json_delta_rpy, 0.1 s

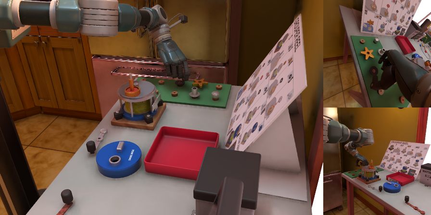R 587 85 35, 7 4 -100, 53 -85 0, 26, tips 16 18 107, 16 75 108, 6 44 74, -10 41 65, -21 40 59. Base. Camera 640 -951 554, -10 85 -52, 99 8 -6

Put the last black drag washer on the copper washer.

{"arm": {"position": {"x": -0.1, "y": -0.4, "z": -5.5}}}
